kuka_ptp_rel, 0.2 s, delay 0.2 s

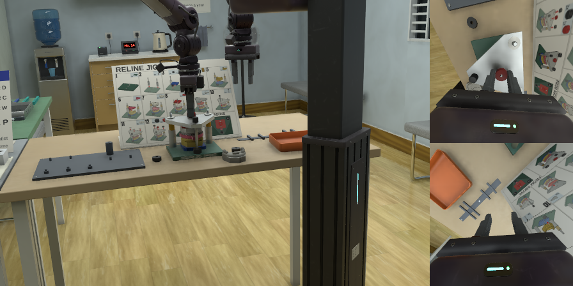R joints 96 62 -123 123 -65 -12 -138, 352 -256 196, 0 0 -100, 97 25 0, 44. L joints 84 7 -120 95 -60 -9 34, 375 -2 128, 1 0 -100, 60 -80 0, 25. Torso joints 897. Base. Camera -602 1089 413, 61 -75 -26, -78 -62 -5

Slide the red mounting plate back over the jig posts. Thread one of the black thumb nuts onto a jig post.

R: PTP_REL {A1 0.02, A2 -0.03, A3 0.02, A4 0.07, A5 -0.05, A6 -0.02, A7 0.10}
L: PTP_REL {A1 0.03, A2 0.06, A3 -0.01, A4 0.10, A5 0.02, A6 -0.03, A7 0.02}
L: GRIP(44.3)
